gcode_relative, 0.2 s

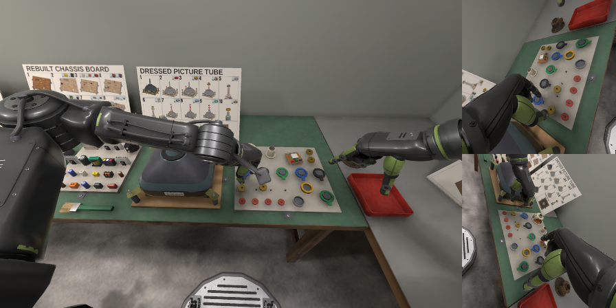R 350 -287 195, 1 0 -100, 71 71 1, 72, tips 15 -12 123, 16 105 124, 6 43 75, -10 40 66, -21 39 60. L 403 -38 107, 1 1 -100, -77 64 0, 18, tips 15 -23 124, 15 -70 126, 6 -44 74, -10 -40 66, -21 -39 59. Base. Head 2 47. Camera 101 1 524, 68 2 -73, 3 -100 0

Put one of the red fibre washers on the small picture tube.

T2 G91 G1 X-14.3 Y6.3 Z-24.9 A0.0 B0.0 C0.0 S19.1
